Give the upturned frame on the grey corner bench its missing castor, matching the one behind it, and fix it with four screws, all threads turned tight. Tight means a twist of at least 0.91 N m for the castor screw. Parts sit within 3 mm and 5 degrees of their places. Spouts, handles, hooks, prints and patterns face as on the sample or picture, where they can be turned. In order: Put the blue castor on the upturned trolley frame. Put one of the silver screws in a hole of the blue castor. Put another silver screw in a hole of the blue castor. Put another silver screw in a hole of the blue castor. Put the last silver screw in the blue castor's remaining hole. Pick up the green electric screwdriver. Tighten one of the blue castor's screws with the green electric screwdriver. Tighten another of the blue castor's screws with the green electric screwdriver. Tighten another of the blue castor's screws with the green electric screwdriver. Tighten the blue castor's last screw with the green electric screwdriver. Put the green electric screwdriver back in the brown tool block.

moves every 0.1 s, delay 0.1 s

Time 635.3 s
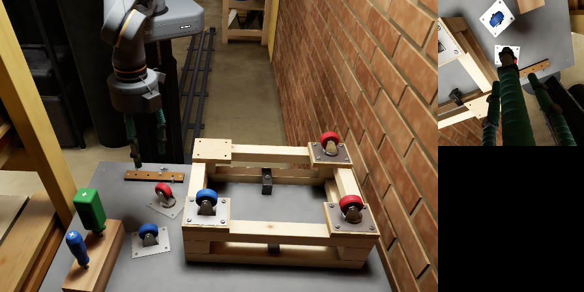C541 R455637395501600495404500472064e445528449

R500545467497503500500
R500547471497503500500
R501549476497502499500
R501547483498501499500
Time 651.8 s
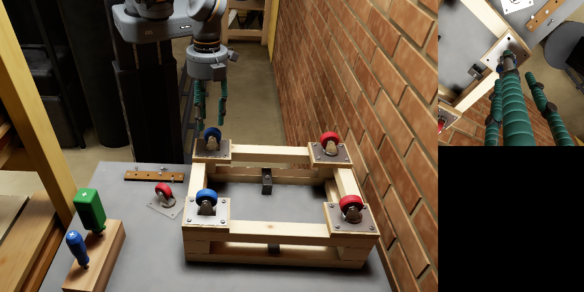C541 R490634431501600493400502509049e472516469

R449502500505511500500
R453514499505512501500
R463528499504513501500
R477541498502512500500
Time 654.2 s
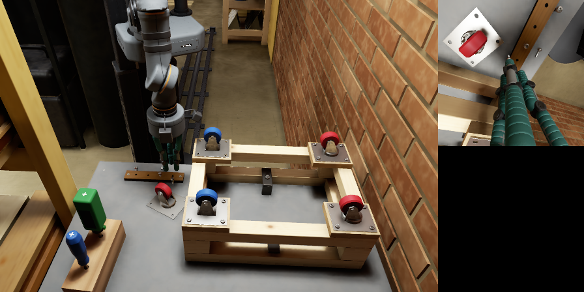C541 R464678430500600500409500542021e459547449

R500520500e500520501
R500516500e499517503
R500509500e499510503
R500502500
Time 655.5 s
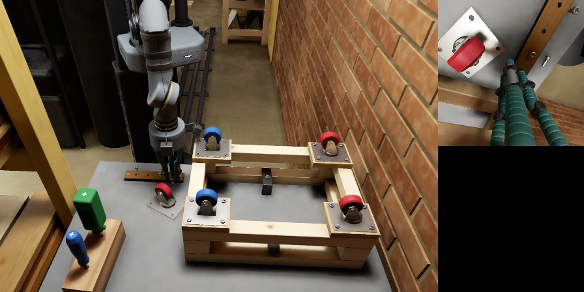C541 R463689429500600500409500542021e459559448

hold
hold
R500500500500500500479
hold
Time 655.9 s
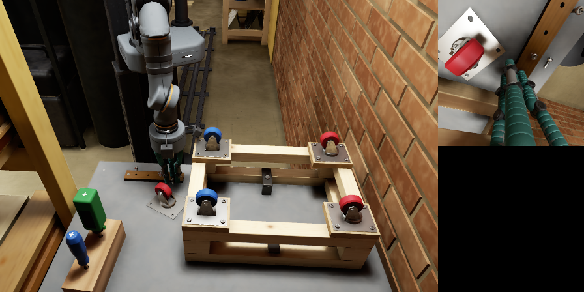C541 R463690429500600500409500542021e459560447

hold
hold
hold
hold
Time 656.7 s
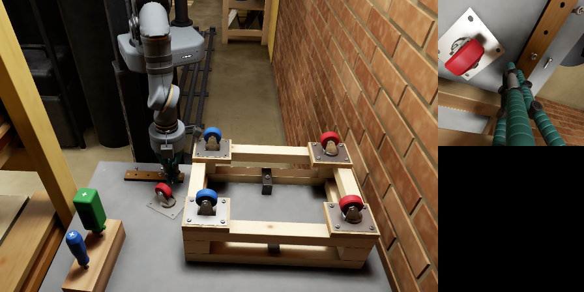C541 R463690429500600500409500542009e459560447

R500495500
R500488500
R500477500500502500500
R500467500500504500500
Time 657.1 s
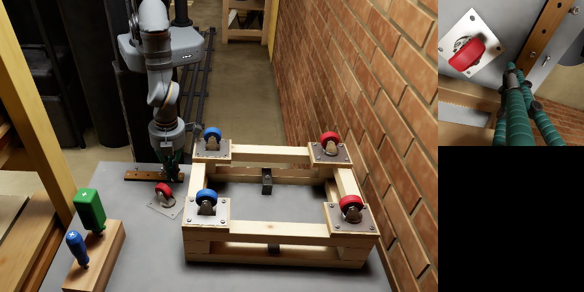C541 R463687429500600500410500543009e459558449

R500457500501507500500
R500451500501510500500
R502449497501511500500
R505449493501512501500
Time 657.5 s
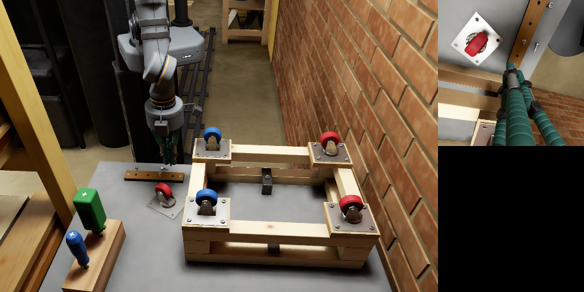C541 R464665429501600500416501555009e455543463

R511454484501513501500
R518460475500514500500
R528470472500513500500
R537478473500511500500
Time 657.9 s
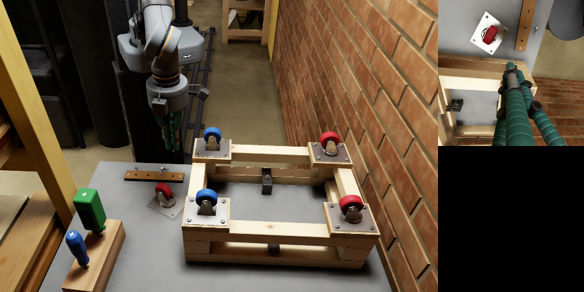C541 R471647420500600500428500569009e458541467

R546489480500507501500
R551497488499503500500
R553502494499501500500
R551504500
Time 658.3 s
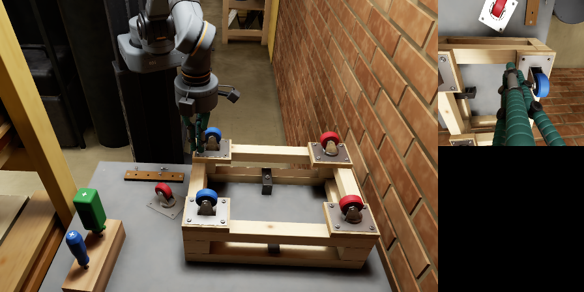C541 R489644415500600500433499574009e467545464

R540507511
R526508521
R513508518
R505508510
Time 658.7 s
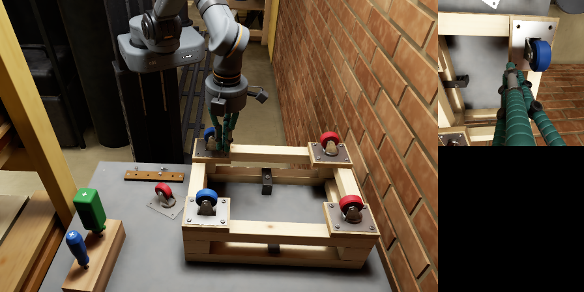C541 R504648421500600500433500574009e478547466

R502506503
R500503500
hold
hold
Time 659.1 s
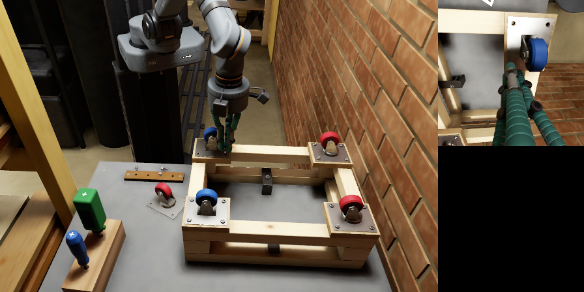C541 R505649421500600500433500574009e479548466

R500500500
R500501500
R501504501
R501507502
R501508501
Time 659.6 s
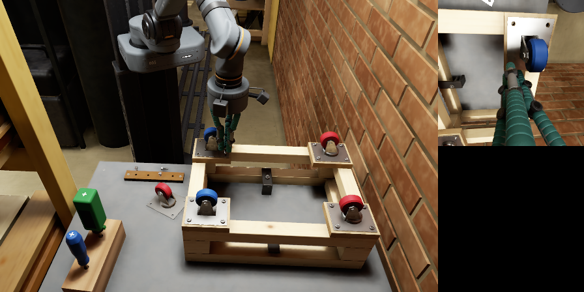C541 R505650422500600500433500574009e479548466

R500507500
R500507500
R500506500
hold
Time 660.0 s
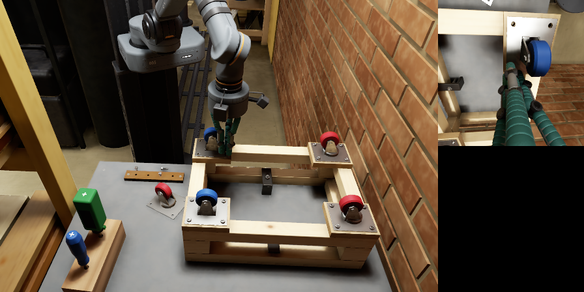C541 R505653422500600500433500574009e479549465

hold
R500502500500500500512
R500500500
R500495500
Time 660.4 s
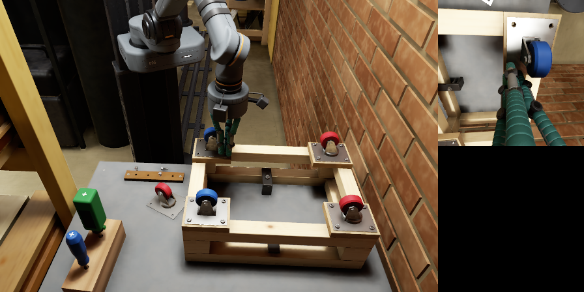C541 R505653422500600500433500574010e479549465

R499489498
R493487489
R485488480
R470492481
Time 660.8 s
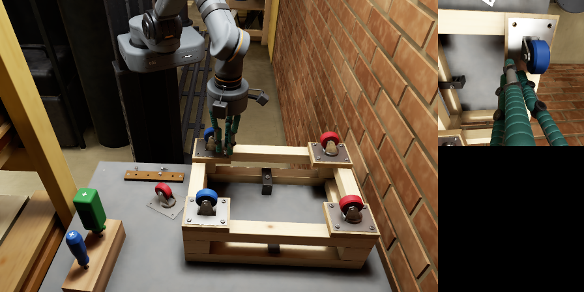C541 R504650420500600500433500574021e478548465

R456496489
R449497499
R448499506
R451505512500497500500
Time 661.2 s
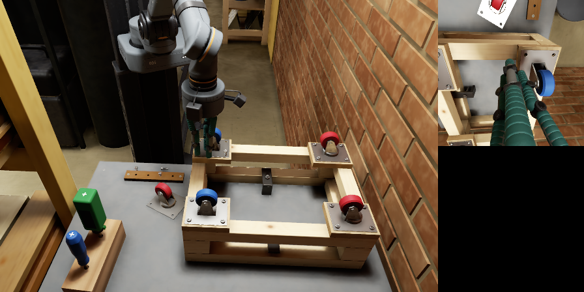C541 R484647415500600500433500574021e464544464

R454513517500495500500
R460521523501492500500
R466527527501490501500
R470532528500489501500
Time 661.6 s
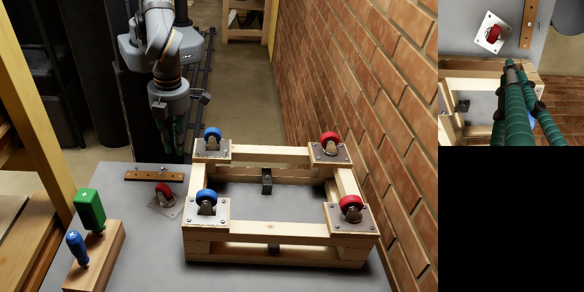C541 R468653422501600500428501569021e456541466

R473536526500489500500
R477541522501491500500
R483544516501494500500
R491542509500496500500
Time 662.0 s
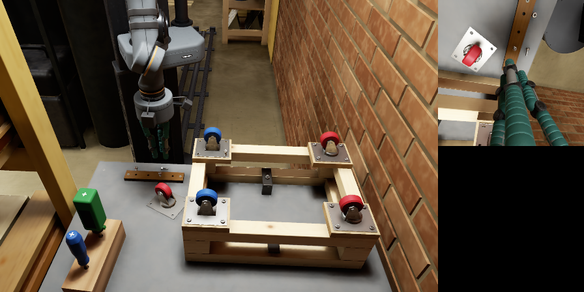C541 R456668433500600500418500557021e451543462

R496536504
R499526502
R500516500
R500507500
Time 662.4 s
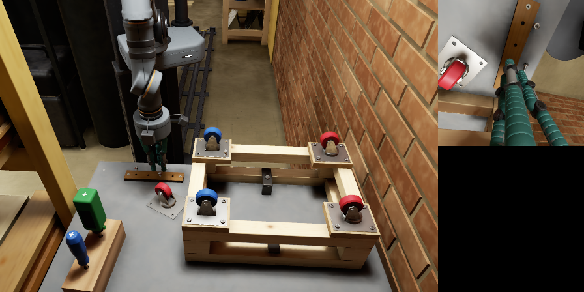C541 R453685436500600500416500554021e451554450

hold
hold
hold
R500504499
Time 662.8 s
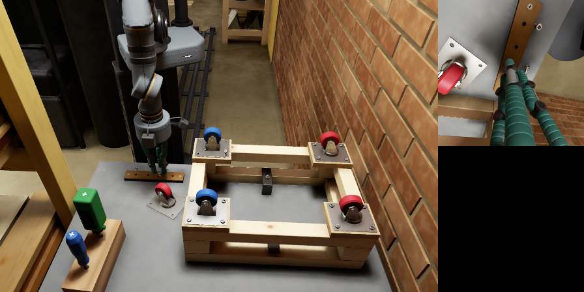C541 R453686435500600500416500554021e451555450

R500508498
R500510498
R500509499
R500505500
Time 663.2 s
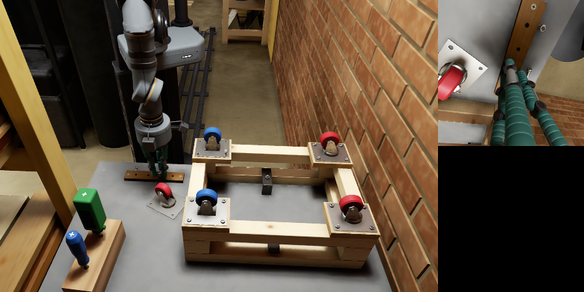C541 R453689435500600500416500554021e451557448

hold
R500500500
R500500500500500500479
hold
hold
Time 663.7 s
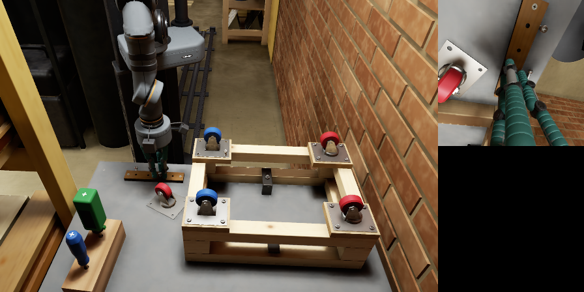C541 R453690435500600500416500554017e451558447

hold
hold
hold
hold
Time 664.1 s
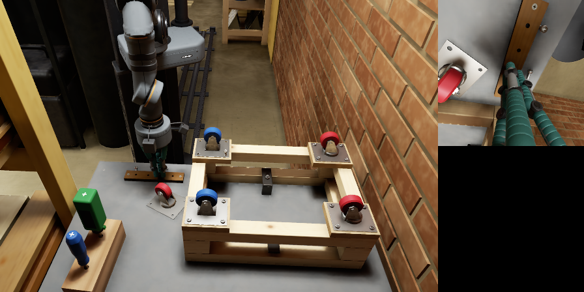C541 R453690435500600500416500554010e451558447

hold
hold
hold
R500495500
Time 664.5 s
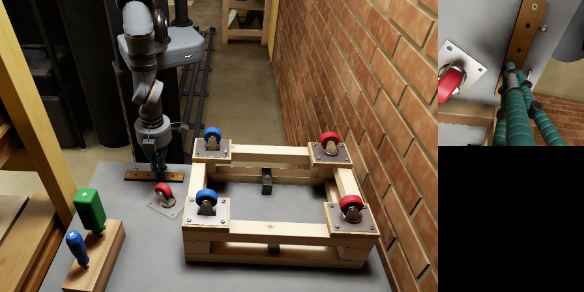C541 R453690435500600500416500554009e451558447

R500487500
R500474501500498500500
R500463501500496500500
R500453500500495501500
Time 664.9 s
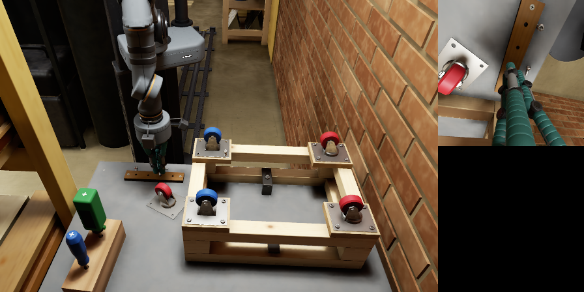C541 R453684435500600500415500553009e450553451

R502448499501494501500
R509448494501492500500
R517451489501491500500
R527460482501492500500
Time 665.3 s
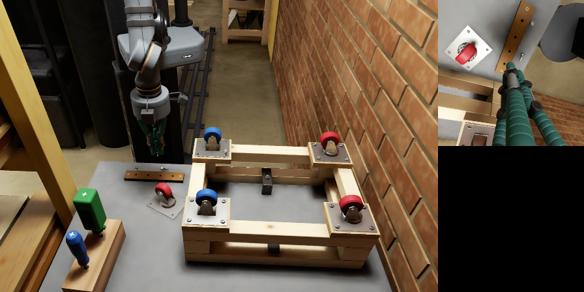C541 R455660433500600499410500544009e450538469

R537468476501492500500
R543476474500492500500
R545482476500493500500
R544493487
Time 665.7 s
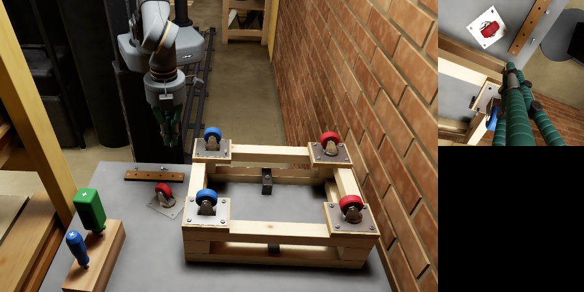C541 R469648425500600500406500534009e455538470

R540503498499498500500
R527509503
R513509503
R503506501
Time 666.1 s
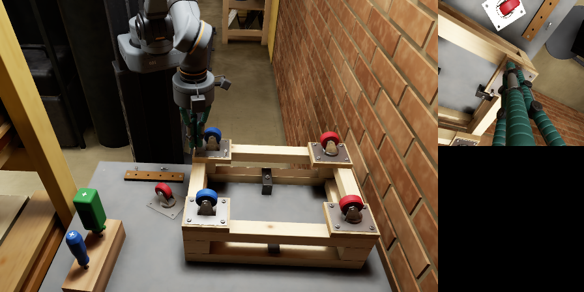C541 R485648423499600500405499530009e466542468

hold
R500501500
hold
hold
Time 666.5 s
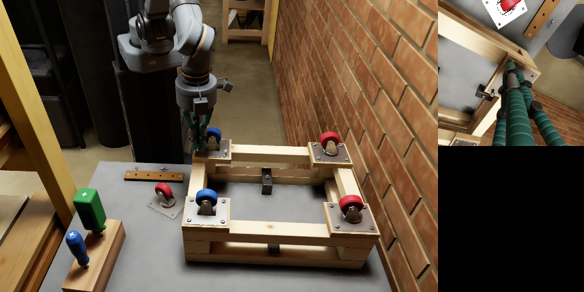C541 R486649423500600500405500530009e466542468

R500503499
R500506499
R500508499
R500508500
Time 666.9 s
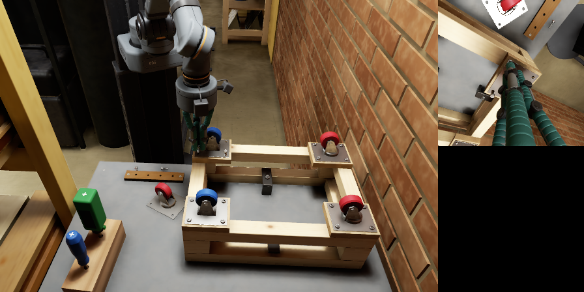C541 R486651423500600500405500530009e467543467

R500507500
R500505501
R500503501
hold
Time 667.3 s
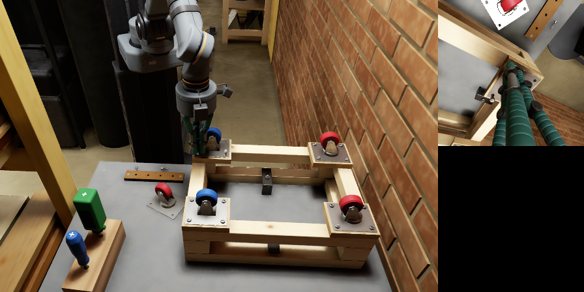C541 R485653423500600499405500530009e467544466

hold
R501501501501500500512
R501499501
R500494500
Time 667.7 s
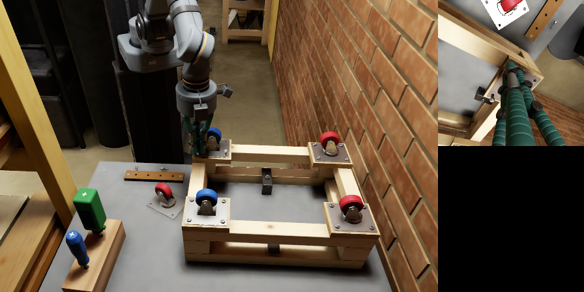C541 R486653423500600500405500530013e467544466

R497489499
R486487496
R473489495500499500500
R460499501500495500500
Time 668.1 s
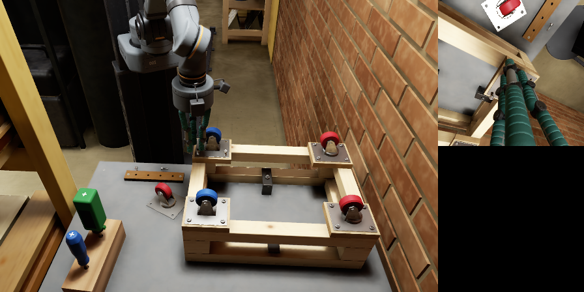C541 R480648421500600500404500530021e462542467

R453510510500490500500
R453517517500487499500
R455519521500485500500
R455520523501484500500
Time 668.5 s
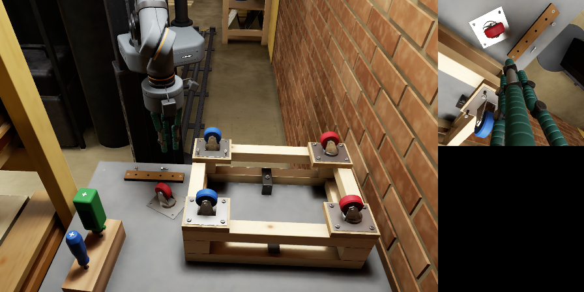C541 R462654426501600500401501515021e453539468

R456520523501484500500
R456521523500485500500
R458524522500485501500
R464532519501487501500
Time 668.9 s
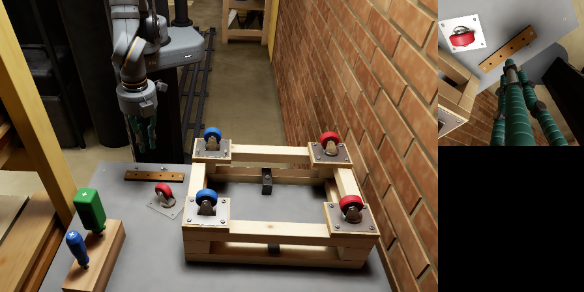C541 R441664437500600499401500489021e439539466

R472539515501490500500
R482541509500494500500
R491537504
R497528502
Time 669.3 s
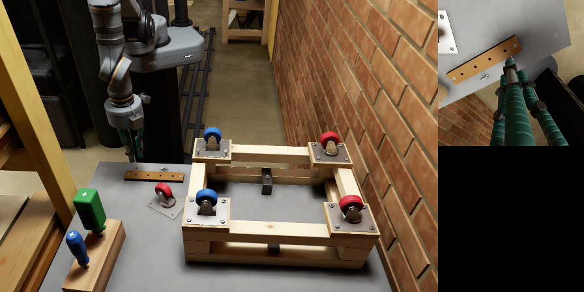C541 R433679441500600500402500479021e433546457

R500517500
R501507500
hold
hold
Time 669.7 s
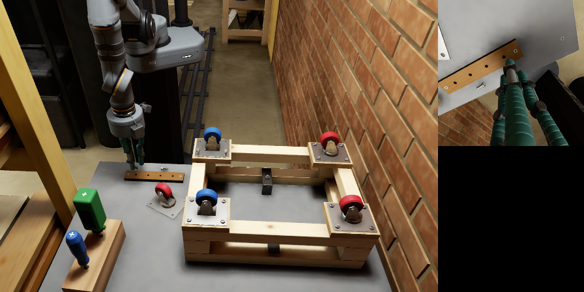C541 R432686442500600500402500479021e432553450

hold
R500505499
R499509498
R499510498
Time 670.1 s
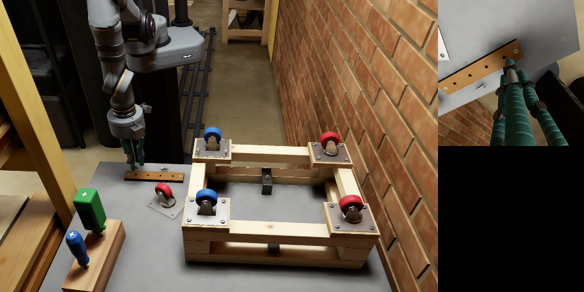C541 R432688441500600500402500479021e432555448

R500509500
hold
hold
R500500500500499500500
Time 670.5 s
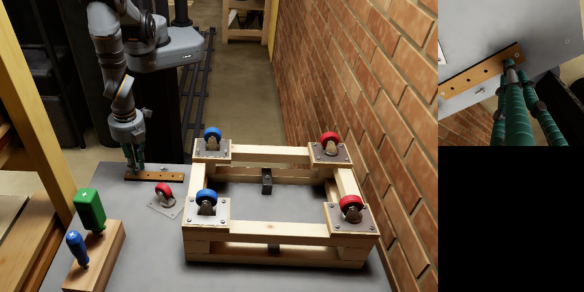C541 R432690441500600500402500479021e432557447

R500500500500499500479
hold
hold
hold
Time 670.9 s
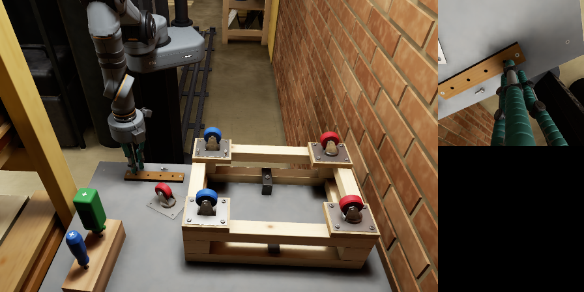C541 R432690441500600500402500478011e432557447

hold
hold
hold
hold
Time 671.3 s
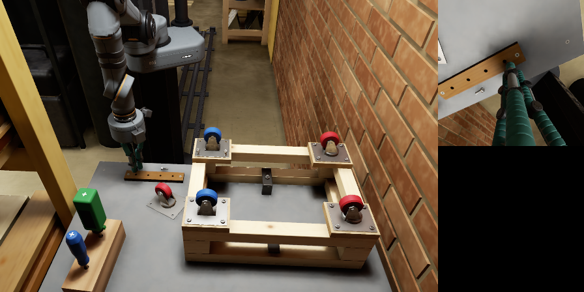C541 R432690441500600500402500478009e432557447

hold
hold
R500495500
R500488500
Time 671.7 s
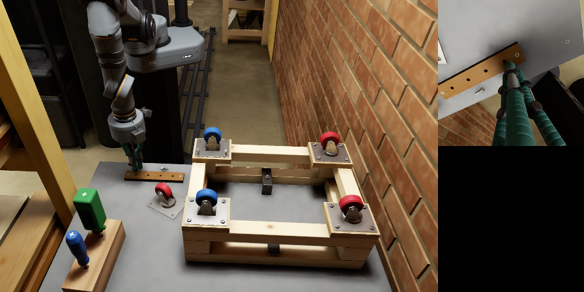C541 R432689441500600500402500478009e432557447

R500477500500498500500
R500467500500495500500
R500457500501490500500
R501451500501487500500
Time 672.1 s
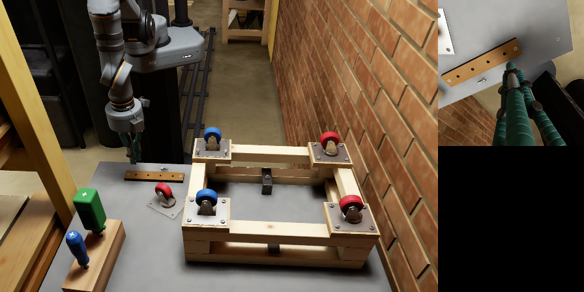C541 R432678441500600500404500473009e432549454

R507450501501486500500
R516453502500486500500
R529461502500486500500
R540470503501487500500
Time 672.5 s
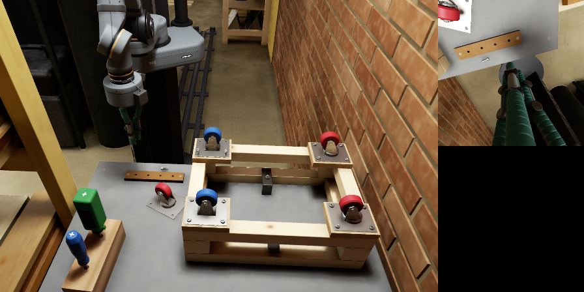C541 R439656442500600499412500452009e436534477

R547478503501489500500
R551483504501490500500
R552486505501491500500
R552487504500491500500
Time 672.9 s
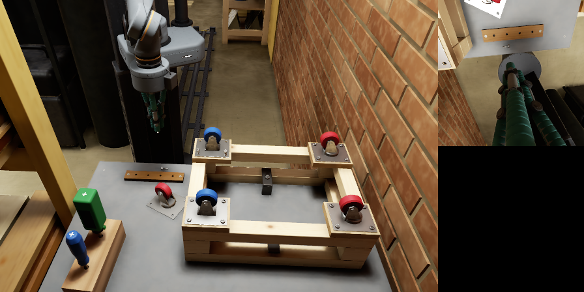C541 R460647444499600500420500439009e447532483

R551489503500492499500
R552492503500494499500
R552497502
R553501500
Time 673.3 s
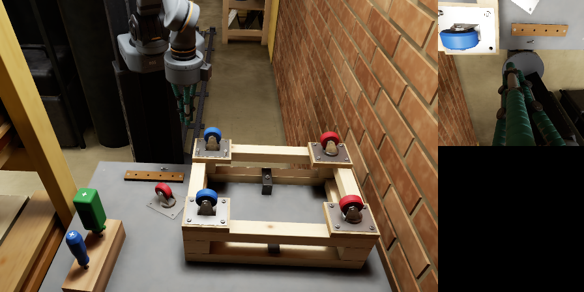C541 R482644445499600500426500433009e459533484

R552503498
R549504494
R538506484
R524508476
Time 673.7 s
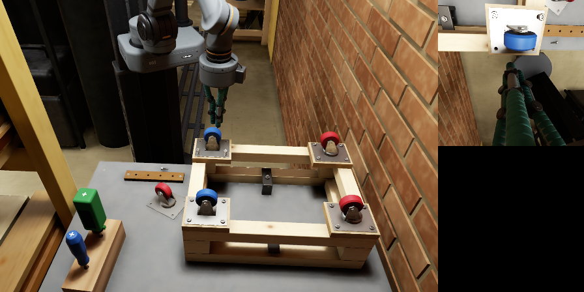C541 R501645444499600501426500433009e470536481

R511509480
R504509489499499499500
R500506497
hold
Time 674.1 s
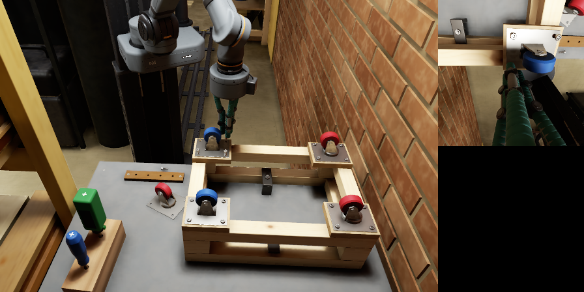C541 R506649437500600500427500432009e476541475

hold
hold
R500503500
R500507500
